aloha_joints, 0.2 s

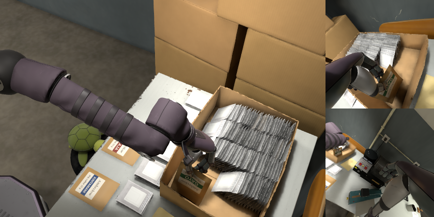R joints -41 14 1 83 139 -70 -135, 486 53 478, 0 0 -100, 100 0 0, 114, tips 15 -24 137, 21 109 141, 4 109 141, -13 110 136, -28 111 118. L joints 11 58 -4 51 -37 46 60, 788 447 115, 0 -23 -97, -59 -78 19, 0, tips 18 -32 140, 23 -51 140, 7 -42 141, -9 -34 63, -22 -33 56. Torso joints 483. Camera 924 38 951, -31 53 -79, 87 49 -1
[0.191, 1.009, -0.073, 0.883, -0.641, 0.805, 1.051, 0.00, 0.018, -0.032, 0.140, 0.023, -0.051, 0.140, 0.007, -0.042, 0.141, -0.009, -0.034, 0.063, -0.022, -0.033, 0.056, -0.720, 0.237, 0.022, 1.441, 2.434, -1.227, -2.354, 1.00, 0.015, -0.024, 0.137, 0.021, 0.109, 0.141, 0.004, 0.109, 0.141, -0.013, 0.110, 0.136, -0.028, 0.111, 0.118, 0.483]

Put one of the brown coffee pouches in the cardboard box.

[0.183, 1.038, -0.146, 0.899, -0.691, 0.742, 1.088, 0.00, 0.015, -0.038, 0.138, 0.023, -0.051, 0.140, 0.006, -0.039, 0.139, -0.009, -0.034, 0.063, -0.022, -0.033, 0.056, -0.720, 0.237, 0.022, 1.441, 2.433, -1.227, -2.354, 1.00, 0.015, -0.024, 0.137, 0.021, 0.109, 0.141, 0.004, 0.109, 0.141, -0.013, 0.110, 0.136, -0.028, 0.111, 0.118, 0.483]
